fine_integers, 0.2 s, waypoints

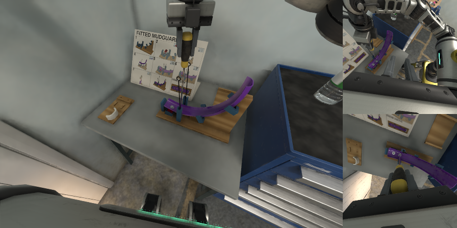R 511 30 1087, 0 0 -100, 27 -96 0, 29. L 343 144 1260, 5 -78 -63, -99 -11 6, 25. Base. Head 9 51. Camera 115 12 1264, 62 10 -78, 16 -99 0
51051,3030,108705,-31110,-4248,-17,2938,34277,14428,125977,17991,-15667,8066,2524,0,0,0,1591,8915

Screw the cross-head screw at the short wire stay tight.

50953,3014,108205,-31112,-4235,-10,1926,34277,14430,125974,17987,-15663,8054,2524,0,-2,-3,1596,8916
